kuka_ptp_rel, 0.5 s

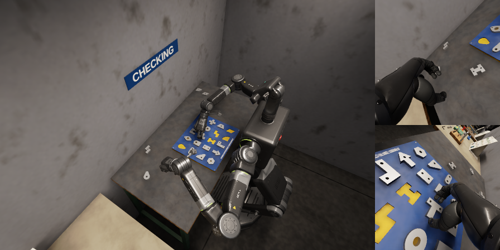R joints 82 32 -97 104 98 -47 -33, 376 1 892, 0 0 -100, -13 99 0, 49, tips 15 14 124, 24 80 125, 7 78 125, -10 43 56, -22 42 51. L joints 115 105 -95 126 88 -72 13, 332 420 1067, 0 0 -100, -98 18 0, 44, tips 15 -17 124, 24 -76 125, 7 -76 125, -10 -40 66, -21 -39 59. Torso joints 314. Base. Camera -47 797 2050, 37 -54 -76, -84 -54 -3

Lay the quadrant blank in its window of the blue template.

R: PTP_REL {A1 2.30, A2 0.35, A3 0.03, A4 0.89, A5 1.75, A6 -0.68, A7 0.58}
R: GRIP(59.3)
R: SET_thumb({thumb_x 0.0, thumb_y -3.4, thumb_z 0.0})
R: SET_index({index_x 0.0, index_y 3.6, index_z 0.0})
R: SET_middle({middle_x 0.0, middle_y 4.7, middle_z 0.0})
R: SET_ring({ring_x 0.2, ring_y -1.9, ring_z 7.4})
R: SET_little({little_x 0.5, little_y -1.6, little_z 5.9})
L: PTP_REL {A1 0.03, A2 -0.03, A3 0.04, A4 -0.02, A5 0.03, A6 -0.05, A7 0.01}
L: GRIP(43.4)
